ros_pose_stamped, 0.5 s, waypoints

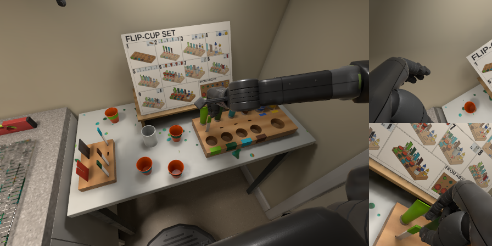R 449 -243 165, 12 0 -99, 99 -7 12, 4, tips 15 33 124, 15 61 126, 7 42 72, -10 40 64, -21 39 59. L 583 92 513, 0 0 -100, -100 0 0, 96, tips 15 12 123, 21 -106 124, 4 -106 125, -13 -107 122, -28 -104 102. Base. Head -17 50. Camera 71 -24 616, 61 -19 -77, -29 -96 0
right_pose: {position: {x: 0.4487, y: -0.2428, z: 0.1652}, orientation: {x: 0.730, y: 0.681, z: 0.042, w: 0.040}}
right_gripper: {position: 0.0041}
right_thumb: {thumb_x: 0.0147, thumb_y: 0.0325, thumb_z: 0.1242}
right_index: {index_x: 0.0155, index_y: 0.0614, index_z: 0.1256}
right_middle: {middle_x: 0.0067, middle_y: 0.0419, middle_z: 0.0722}
right_ring: {ring_x: -0.0101, ring_y: 0.0398, ring_z: 0.0643}
right_little: {little_x: -0.0214, little_y: 0.0388, little_z: 0.0592}
left_pose: {position: {x: 0.5829, y: 0.0919, z: 0.5125}, orientation: {x: 0.707, y: -0.707, z: 0.000, w: 0.000}}
left_gripper: {position: 0.0960}
left_thumb: {thumb_x: 0.0151, thumb_y: 0.0120, thumb_z: 0.1231}
left_index: {index_x: 0.0211, index_y: -0.1056, index_z: 0.1242}
left_middle: {middle_x: 0.0040, middle_y: -0.1062, middle_z: 0.1253}
left_ring: {ring_x: -0.0125, ring_y: -0.1069, ring_z: 0.1215}
left_little: {little_x: -0.0281, little_y: -0.1044, little_z: 0.1022}
base: {forward: 0.0000, left: 0.0000, turn_left: 0.000}
head: {pan: -0.298, tilt: 0.872}

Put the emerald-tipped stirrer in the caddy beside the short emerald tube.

right_pose: {position: {x: 0.4350, y: -0.1570, z: 0.2038}, orientation: {x: 0.591, y: 0.805, z: 0.043, w: 0.027}}
right_gripper: {position: 0.0079}
right_thumb: {thumb_x: 0.0152, thumb_y: 0.0304, thumb_z: 0.1242}
right_index: {index_x: 0.0154, index_y: 0.0633, index_z: 0.1256}
right_middle: {middle_x: 0.0057, middle_y: 0.0434, middle_z: 0.0738}
right_ring: {ring_x: -0.0102, ring_y: 0.0398, ring_z: 0.0656}
right_little: {little_x: -0.0210, little_y: 0.0388, little_z: 0.0593}
left_pose: {position: {x: 0.5827, y: 0.0918, z: 0.5128}, orientation: {x: 0.707, y: -0.707, z: -0.001, w: 0.000}}
head: {pan: -0.297, tilt: 0.870}
